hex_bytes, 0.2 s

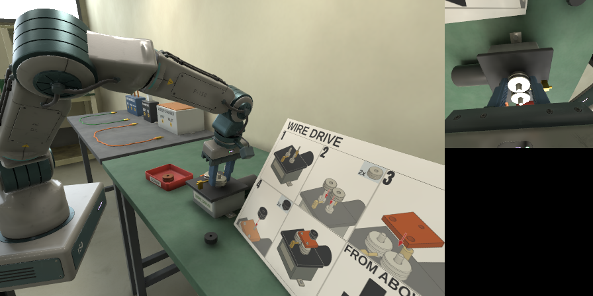R -14 312 668, -17 95 25, -82 0 -58, 39. Camera 1256, -1 32 95, 100 2 0

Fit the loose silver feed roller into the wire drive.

7F27FD80B800800800BBD
